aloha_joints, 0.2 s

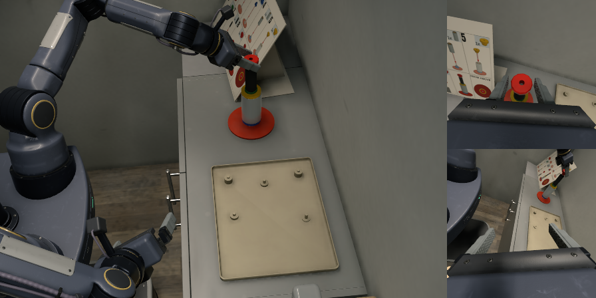R joints 28 0 4 118 38 73 28, 347 -192 271, 16 81 -57, 89 13 43, 110. L joints 56 52 83 99 68 -62 62, 625 321 239, 76 16 -63, 21 -98 0, 52. Torso joints 504. Base. Camera 478 -696 1074, 4 65 -76, 99 -11 -4
[0.970, 0.913, 1.448, 1.726, 1.190, -1.078, 1.074, 0.47, 0.491, -0.008, 0.071, 2.061, 0.655, 1.267, 0.496, 1.00, 0.504, 0.000, 0.000, 0.000]

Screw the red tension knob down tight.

[0.970, 0.911, 1.450, 1.726, 1.192, -1.078, 1.073, 0.47, 0.491, -0.009, 0.070, 2.061, 0.655, 1.267, 0.496, 1.00, 0.504, 0.000, 0.000, 0.000]
